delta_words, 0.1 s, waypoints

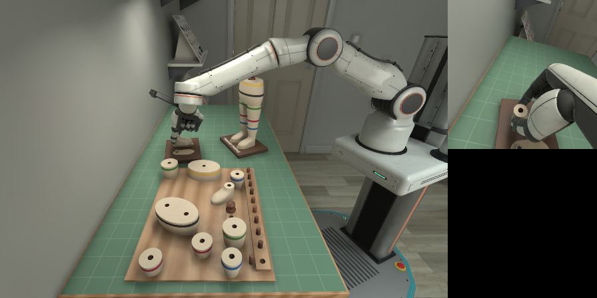R -197 431 851, -36 93 9, 16 -3 99, 12, tips 22 43 176, 22 90 178, 9 64 89, -15 61 79, -31 60 72. Base. Camera 492, 0 50 87, 100 -1 0

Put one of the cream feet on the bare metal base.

R right 2 tipnear 1 open 3t500497500i500503500m500499500r500500500l501500500 B500499500
